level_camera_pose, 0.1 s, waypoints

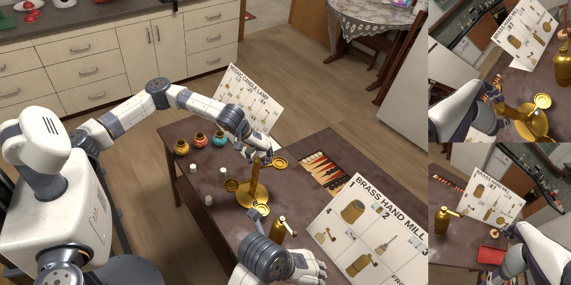R 188 733 258, 0 100 0, 98 0 21, 96, tips 15 -12 123, 21 106 124, 4 106 125, -13 107 122, -28 104 102. L 156 809 683, 0 100 0, -100 0 -2, 34, tips 15 -22 125, 24 -71 125, 6 -71 125, -10 -40 64, -22 -39 57. Base. Camera 1044, 0 72 69, 100 0 0
R547683315500600500598500521096t500500500i500500500m500500500r500500500l500500500 L539702421500600500400500498034t500500500i500500500m500500500r500500500l500500500 B500500500

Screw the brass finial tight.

L539702421500600500425500434034r500500502l500500502
